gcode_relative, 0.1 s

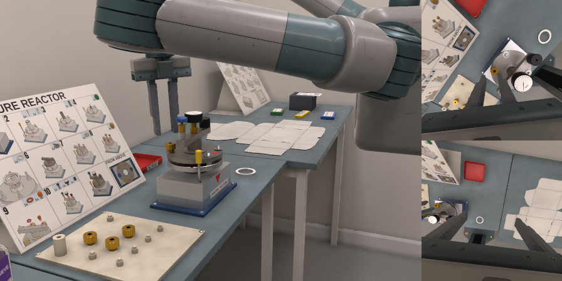R 591 -109 368, 0 0 -100, 0 -100 0, 128. L 538 202 181, -3 -2 -100, -69 -72 3, 30. Base. Camera 42 1028 414, 40 -88 -27, -91 -41 -2

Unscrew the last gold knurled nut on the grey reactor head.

T2 G91 G1 X-0.5 Y-1.2 Z-6.7 A-0.2 B0.4 C-0.4 S30.3
